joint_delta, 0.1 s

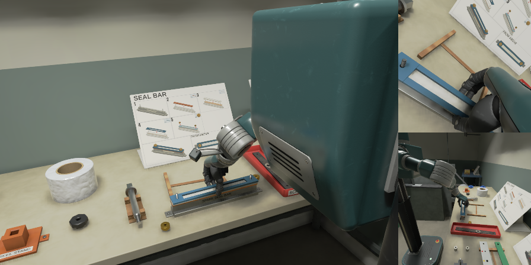R joints 79 19 -118 110 30 -72 109, 461 44 52, -1 0 -100, 100 6 -1, 35, tips 15 22 124, 24 72 125, 6 72 125, -10 42 56, -22 41 51. Torso joints 765. Camera -214 289 526, 89 -27 -37, -31 -95 -5

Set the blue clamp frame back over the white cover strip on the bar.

R497499499496497502500496t500499500i500501500m500501500r500499500l501500501
